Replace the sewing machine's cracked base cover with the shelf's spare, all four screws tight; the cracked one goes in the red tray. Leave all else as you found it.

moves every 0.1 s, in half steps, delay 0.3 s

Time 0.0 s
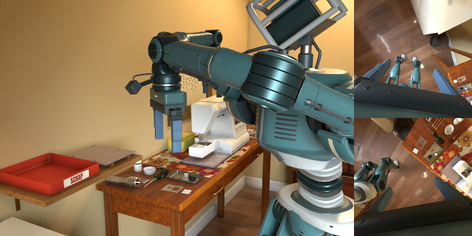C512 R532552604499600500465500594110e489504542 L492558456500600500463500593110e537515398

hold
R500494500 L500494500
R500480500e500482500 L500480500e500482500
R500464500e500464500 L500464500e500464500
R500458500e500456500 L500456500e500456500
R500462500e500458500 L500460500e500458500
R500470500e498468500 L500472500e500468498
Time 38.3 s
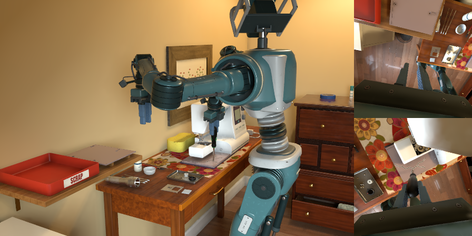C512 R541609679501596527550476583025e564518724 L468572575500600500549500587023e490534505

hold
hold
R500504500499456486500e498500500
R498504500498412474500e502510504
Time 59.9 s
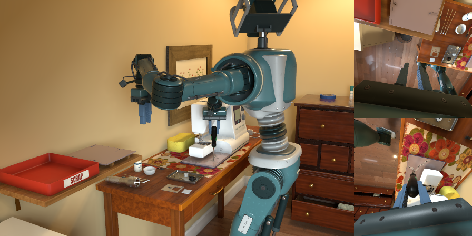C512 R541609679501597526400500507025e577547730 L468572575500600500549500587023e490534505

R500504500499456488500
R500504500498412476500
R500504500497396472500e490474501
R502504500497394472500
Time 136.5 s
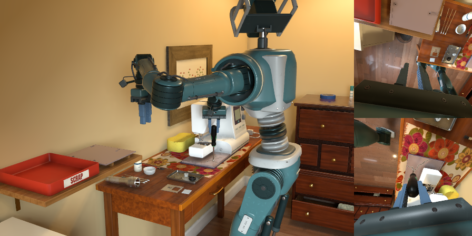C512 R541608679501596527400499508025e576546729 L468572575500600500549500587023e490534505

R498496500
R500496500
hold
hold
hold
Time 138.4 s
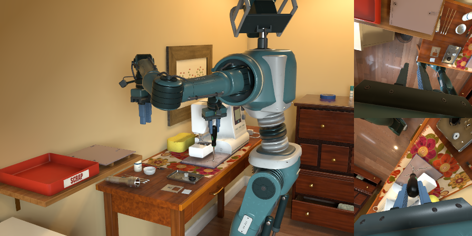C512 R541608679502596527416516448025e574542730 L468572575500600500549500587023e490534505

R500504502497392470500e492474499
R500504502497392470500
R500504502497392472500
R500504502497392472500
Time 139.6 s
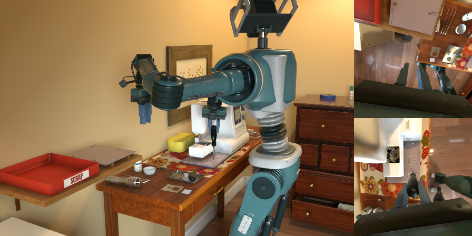C512 R541608679501596526598504481025e570528728 L468572575500600500549500587023e490534505

R498504500497392472500
R498504500497392472500e491478493
R498504500497392472500
R500504500497392472500
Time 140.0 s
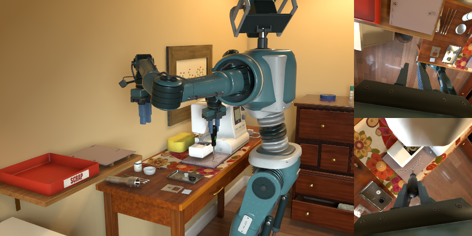C512 R541608679502597526574481565025e568522726 L468572575500600500549500587023e490534505

R500504500497392472500
R500504500497392472500e489476487
R498504500499392472500
R500506500499392470500
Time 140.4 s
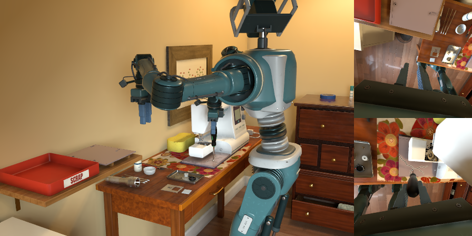C512 R541608679501597526500474597025e566517725 L468572575500600500549500587023e490534505

R500504502497400472500
R500500502499438484500
R500496502500484496500
R498496502501540512500
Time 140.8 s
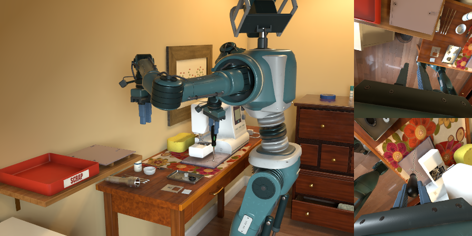C512 R541608679502597526434482572025e563513722 L468572575500600500549500587023e490534505

R498498500502584524500
R500500500503602528500e505514508
R500500500503604528500
R500500500501606528500
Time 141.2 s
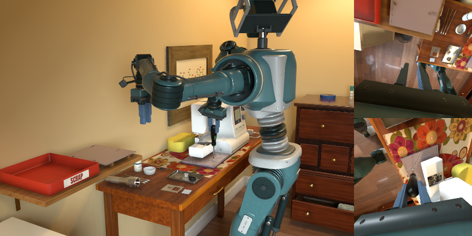C512 R540607679501597526424484563025e564512722 L468572575500600500549500587023e490534505

R500498502501606530500
R500500502503606530500e509514511
R500500500503606528500
R500500500501606528500
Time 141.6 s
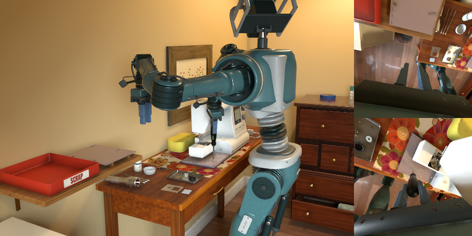C512 R540607679502597526494474596025e566517724 L468572575500600500549500587023e490534505

R500500500501606530500
R502500500503606530500e507516507
R502500500503606528500
R500498500503606528500
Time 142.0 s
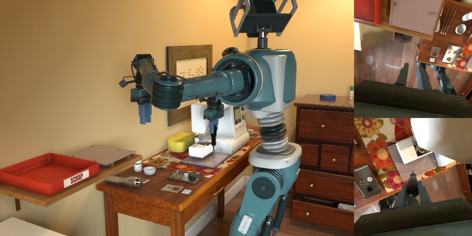C512 R540607680501597526577482562025e568522727 L468572575500600500549500587023e490534505

R502500500501606530500
R502500500503606530500e506520503
R502500498503606528500
R500500498503604528500
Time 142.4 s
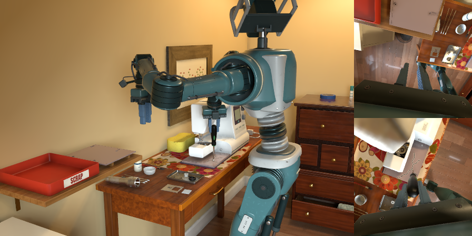C512 R541607680502597526599502487025e570527728 L468572575500600500549500587023e490534505

R500500500503606530500
R502500500503606530500e506518503
R502500498501606530500
R500500496501606530500
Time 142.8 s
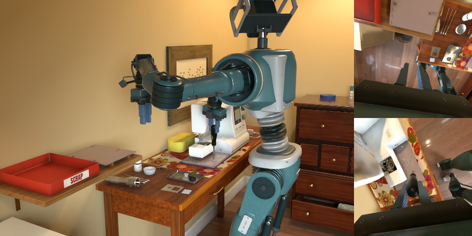C512 R541607679502597526566518427025e571530729 L468572575500600500549500587023e490534505

R500500498503606528500e504522502
R500500500503606528500
R498500498503606528500e502518500
R500500498503606528500
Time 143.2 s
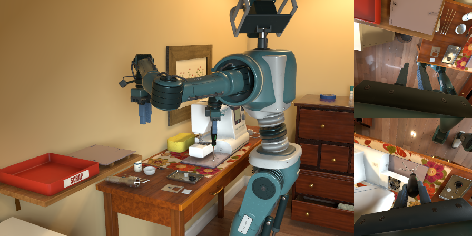C512 R541607679501597526478525406025e573536730 L468572575500600500549500587023e490534506

R498500498503606530500
R500500500503606530500
R500500500502598526500e504516500
R500500500499562516500
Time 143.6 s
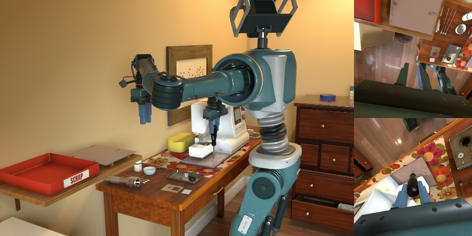C512 R541607679502597526414515452025e574541730 L468572575500600500549500587023e490534505

hold
R500500500
hold
hold
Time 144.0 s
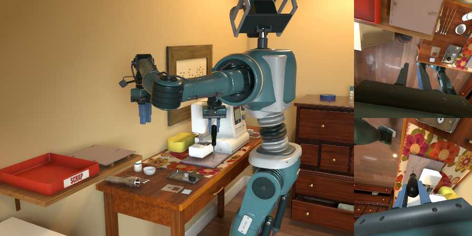C512 R541607679502597526400500507025e575544730 L468572575500600500549500587023e490534505

hold
R500500502
R500504502
R500508504502502502500
hold
R500508504500500500500
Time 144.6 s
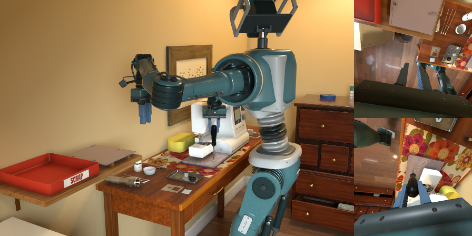C512 R541607679502597525400500507025e576543730 L468572575500600500549500587023e490534505

hold
hold
R500502500
R500496498
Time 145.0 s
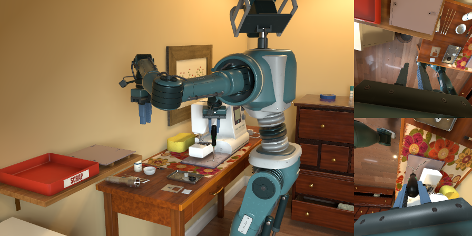C512 R541607679501597526400500507025e576544730 L468572575500600500549500587023e490534505

R500496500
hold
hold
hold
R498500502
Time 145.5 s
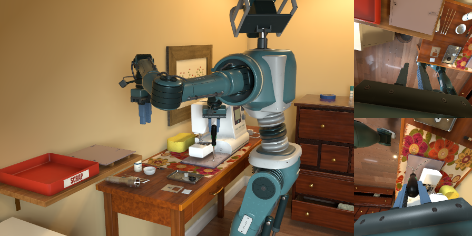C512 R541607679501597526400500507025e575544730 L468572575500600500549500587023e490534505

hold
R500504502
R500508502
R500506502
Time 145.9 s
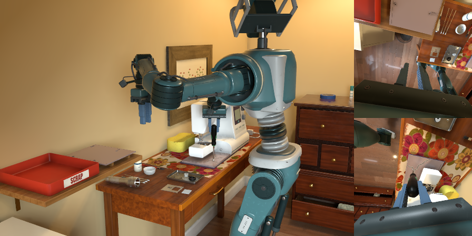C512 R541607679501597526400499507025e576543730 L468572575500600500549500587023e490534505

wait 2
R500500502
R500498500
R500496500
R502496498
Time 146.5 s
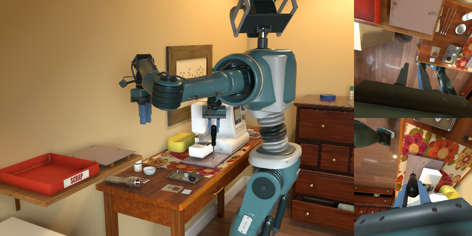C512 R541607679501597526400499507025e576544730 L468572575500600500549500587023e490534505

hold
hold
hold
hold
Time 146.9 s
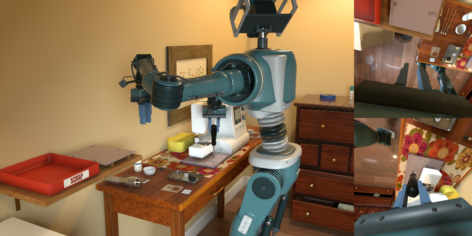C512 R541607679501597526400499507025e576544730 L468572575500600500549500587023e490534505

hold
R500504500
R500508502
hold
R500502500
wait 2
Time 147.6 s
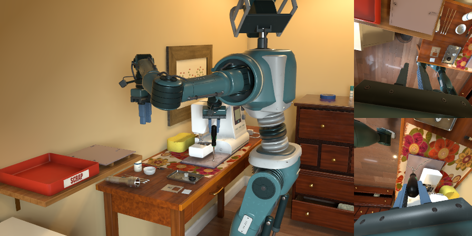C512 R541608679501597526400499507025e576544730 L468572575500600500549500587023e490534505

R500504500499456488500
R500504500498412476500
R500504502497394472500e492474499
R500504502497392472500
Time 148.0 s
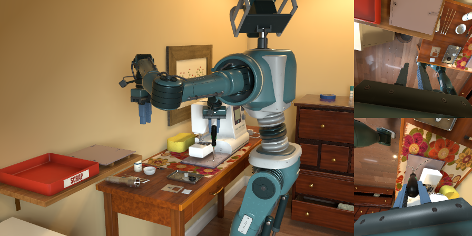C512 R541608679501597526400503495025e575543730 L468572575500600500549500587023e490534505

R500504502497392472500
R500504502497394472500
R500504502497394472500e494478499
R500504502497392472500
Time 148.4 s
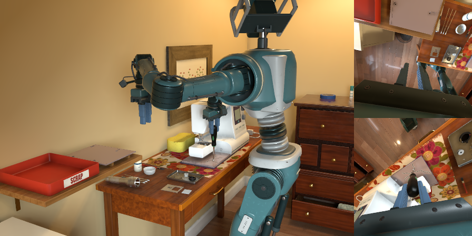C512 R541608679502597526436521426025e574538730 L468572575500600500549500587023e490534505

R500504502497392470500e492472499
R500504502497392470500
R500504502497392472500
R500504502497392472500
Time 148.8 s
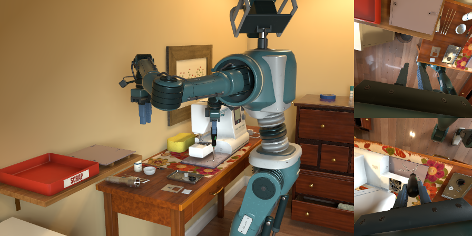C512 R541608679502597526513526404025e572533729 L468572575500600500549500587023e490534506

R498504502497392470500e489476493
R498504502499394470500
R498504502497394472500
R498504502497392472500
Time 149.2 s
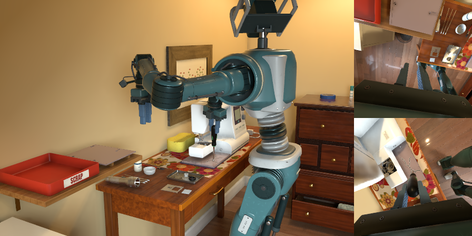C512 R541608680501597526582514445025e570528728 L468572575500600500549500587023e490534505

R498504502497392470500e487478489
R498504502499392470500
R498504500499394472500
R498504502497394472500
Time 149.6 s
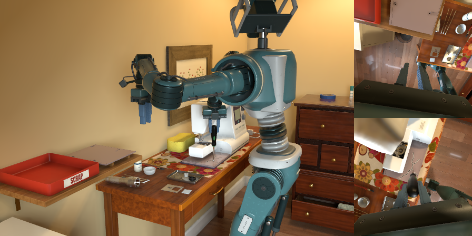C512 R541608680502597526597493521025e568523727 L468572575500600500549500587023e490534505

R498504502497392472500e491476491
R498504500499392472500
R498504500499392472500
R498504500499394470500
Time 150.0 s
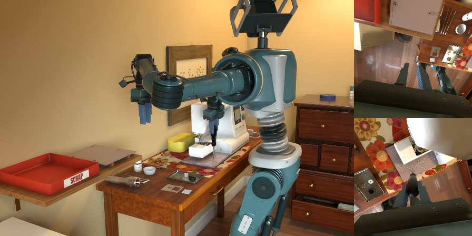C512 R541608680502597526558478578025e567520726 L468572575500600500549500587023e490534505

R500504502497394472500e500502498
R500504502497392472500
R500504502497392472500
R500504500500400474500
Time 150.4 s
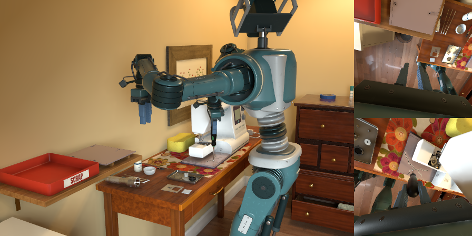C512 R540608679502597526480475595025e565515723 L468572575500600500549500587023e490534505

R500500500501438484500
R498496500500484496500
R498496502501540512500
R498498502502584524500
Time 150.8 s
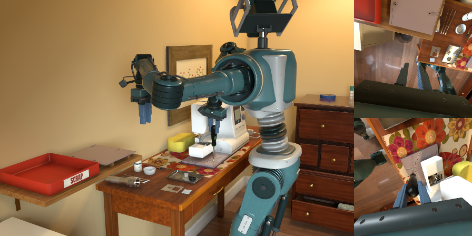C512 R541608679501597526416487553025e564513722 L468572575500600500549500587023e490534505

R500500500503602528500
R500500500501604528500
R500500500501606528500
R500498502503606530500e509514509
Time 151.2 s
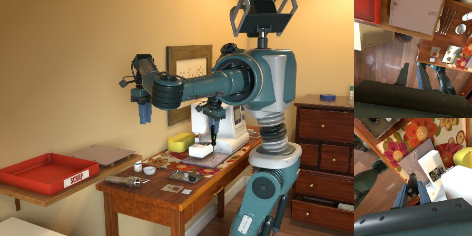C512 R541607679501597526455477586025e565516724 L468572575500600500549500587023e490534505

R500498502503606530500
R500500500501606528500
R500500500501606528500
R500500502503606530500e507516505
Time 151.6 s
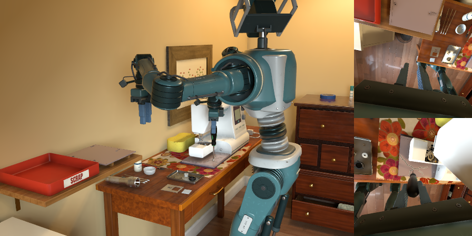C512 R540607680501597526535475590025e568520726 L468572575500600500549500587023e490534505

R502500500503606530500
R502500500501606528500
R502500500501606528500
R500500500503606530500
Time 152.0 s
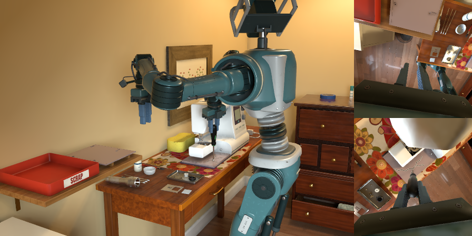C512 R541607680501597526593489536025e569525728 L468572575500600500549500587023e490534505

R500500500503606530500e504516502
R502500498503606528500
R502500498503606528500
R500500498503606530500
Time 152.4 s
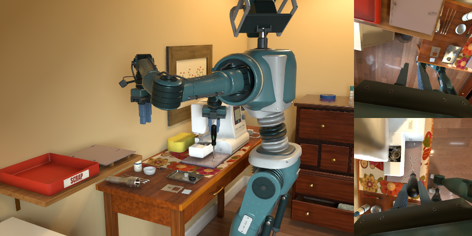C512 R541607680501597526594508467025e571529729 L468572575500600500549500587023e490534505

R500500500503604530500e504514502
R502500500501604530500e504506500
R500500498501606530500
R500500498501606528500
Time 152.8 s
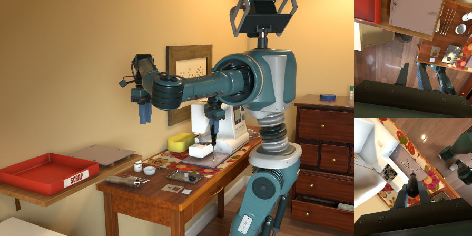C512 R541607679501596526539524411025e572534729 L468572575500600500549500587023e490534505

R500500500503606528500e502516500
R500500500503606528500
R500500498503606528500
R500500498503606528500
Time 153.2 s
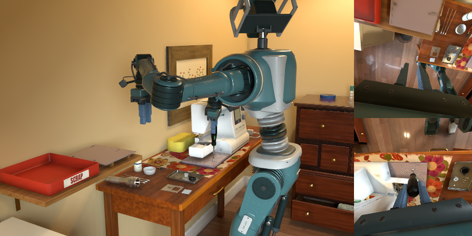C512 R541607679501597526459524412025e574537730 L468572575500600500549500587023e490534506

R498500498503606530500e504520500
R498500500503600528500
R500500500500562518500
R500500500501522506500
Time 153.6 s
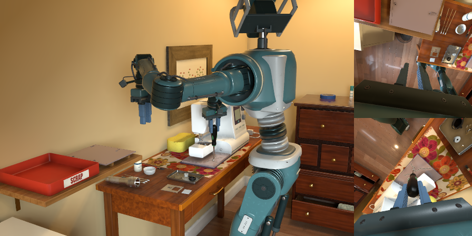C512 R541607679501596526402507479025e575542730 L468572575500600500549500587023e490534506

hold
hold
hold
hold
